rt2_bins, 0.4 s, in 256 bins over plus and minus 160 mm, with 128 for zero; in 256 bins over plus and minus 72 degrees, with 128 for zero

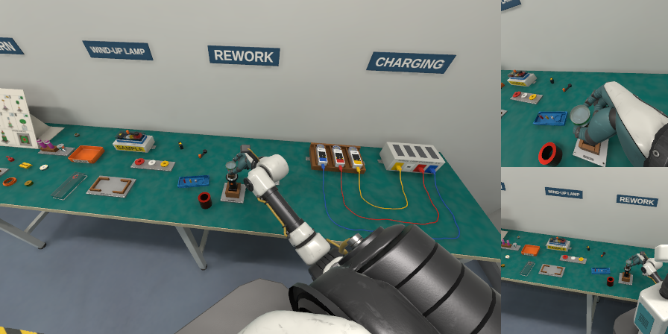R 540 -284 176, 47 56 -68, 76 -64 0, 21, tips 15 21 124, 15 71 125, 6 43 65, -10 41 57, -21 41 52. Base. Head -34 47. Camera 57 -48 758, 56 -37 -74, -55 -83 0

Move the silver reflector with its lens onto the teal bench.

0 104 104 121 128 128 128 238 128 128 128 128 128 128 128 129 127 127 129 127 128 129 127 128 128 128 128 128
